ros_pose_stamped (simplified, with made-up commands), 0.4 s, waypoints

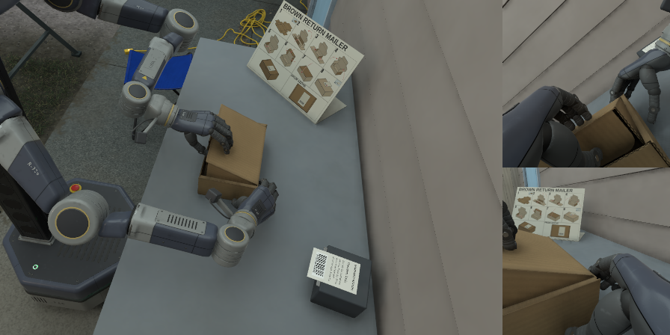R 635 -109 862, -21 66 -72, 73 60 34, 70, tips 15 4 125, 21 90 125, 4 89 125, -12 90 121, -27 92 108. L 531 -44 932, 56 -1 -83, -83 1 -56, 41, tips 15 -19 124, 21 -75 126, 4 -75 125, -12 -75 122, -28 -77 109. Base. Camera 584 -675 1663, 5 63 -77, 98 11 15
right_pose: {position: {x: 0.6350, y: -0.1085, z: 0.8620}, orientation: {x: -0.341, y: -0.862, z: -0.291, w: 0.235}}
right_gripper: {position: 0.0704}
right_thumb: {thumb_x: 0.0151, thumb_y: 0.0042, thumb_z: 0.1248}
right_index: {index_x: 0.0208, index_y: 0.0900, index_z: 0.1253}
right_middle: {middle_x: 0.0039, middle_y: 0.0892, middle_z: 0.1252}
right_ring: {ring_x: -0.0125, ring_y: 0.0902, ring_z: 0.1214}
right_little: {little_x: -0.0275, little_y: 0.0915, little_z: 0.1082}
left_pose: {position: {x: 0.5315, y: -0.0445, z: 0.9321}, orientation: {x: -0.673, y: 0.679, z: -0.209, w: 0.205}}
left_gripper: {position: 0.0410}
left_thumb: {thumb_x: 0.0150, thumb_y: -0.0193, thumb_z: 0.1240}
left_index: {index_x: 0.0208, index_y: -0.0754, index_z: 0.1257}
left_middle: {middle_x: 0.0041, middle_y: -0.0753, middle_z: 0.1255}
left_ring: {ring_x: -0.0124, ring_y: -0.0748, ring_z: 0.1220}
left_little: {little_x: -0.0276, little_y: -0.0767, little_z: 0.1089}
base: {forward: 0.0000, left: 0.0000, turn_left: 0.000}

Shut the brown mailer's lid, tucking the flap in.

right_pose: {position: {x: 0.6348, y: -0.1085, z: 0.8618}, orientation: {x: -0.340, y: -0.863, z: -0.292, w: 0.235}}
right_gripper: {position: 0.0700}
right_thumb: {thumb_x: 0.0152, thumb_y: 0.0041, thumb_z: 0.1248}
right_index: {index_x: 0.0212, index_y: 0.0887, index_z: 0.1254}
right_middle: {middle_x: 0.0039, middle_y: 0.0894, middle_z: 0.1253}
right_ring: {ring_x: -0.0125, ring_y: 0.0900, ring_z: 0.1214}
right_little: {little_x: -0.0277, little_y: 0.0923, little_z: 0.1079}
left_pose: {position: {x: 0.5307, y: -0.0437, z: 0.9301}, orientation: {x: -0.671, y: 0.677, z: -0.216, w: 0.211}}
left_gripper: {position: 0.0400}
left_thumb: {thumb_x: 0.0150, thumb_y: -0.0182, thumb_z: 0.1240}
left_index: {index_x: 0.0218, index_y: -0.0780, index_z: 0.1250}
left_middle: {middle_x: 0.0041, middle_y: -0.0783, middle_z: 0.1246}
left_ring: {ring_x: -0.0124, ring_y: -0.0798, ring_z: 0.1220}
left_little: {little_x: -0.0276, little_y: -0.0817, little_z: 0.1089}
base: {forward: 0.0001, left: 0.0000, turn_left: 0.000}
